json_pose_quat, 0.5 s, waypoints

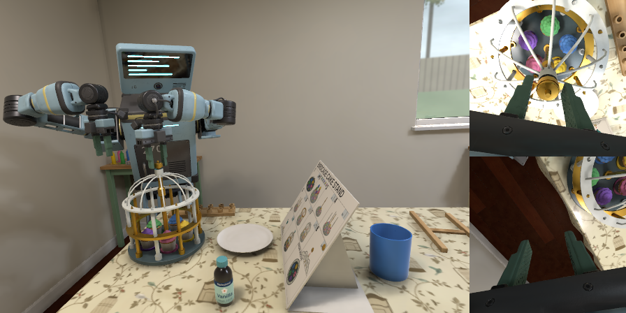R 396 -202 342, -1 0 -100, 69 72 0, 46. L 514 -16 302, 0 0 -100, -53 85 0, 39. Base. Camera 1389 22 470, -95 26 -19, 27 96 -6
{"right": {"position": [0.396, -0.202, 0.342], "rotation": [0.005, -0.372, -0.928, 0.000], "gripper": 0.046}, "left": {"position": [0.514, -0.016, 0.302], "rotation": [0.002, 0.276, -0.961, 0.000], "gripper": 0.039}, "base": [0.000, 0.000, 0.000]}

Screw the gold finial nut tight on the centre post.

{"right": {"position": [0.396, -0.202, 0.343]}, "left": {"rotation": [0.000, 0.617, -0.787, 0.001]}}
